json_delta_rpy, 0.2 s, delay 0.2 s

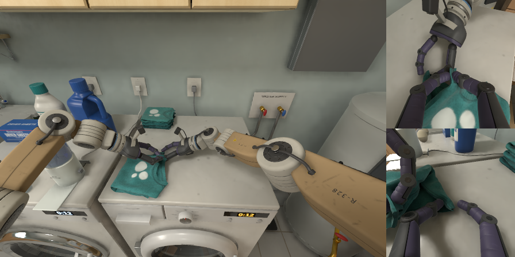R 606 45 16, 28 83 -48, 93 -37 -10, 25, tips 0 -21 146, 0 20 147. L 539 52 66, 21 -70 -68, -96 -29 0, 0, tips 0 10 145, 0 -7 144. Base. Head -9 36. Camera 114 -12 491, 80 -12 -59, -15 -99 0

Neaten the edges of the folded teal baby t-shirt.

{"right": {"position": {"x": -1.0, "y": 0.2, "z": 0.3}, "grip": 0.12, "thumb": {"thumb_x": 0.0, "thumb_y": 4.9, "thumb_z": -1.5}, "index": {"index_x": 0.0, "index_y": -6.9, "index_z": -2.0}}, "left": {"position": {"x": -1.4, "y": 2.1, "z": 3.5}, "rotation": {"roll": -0.9, "pitch": -0.6, "yaw": 2.0}}}
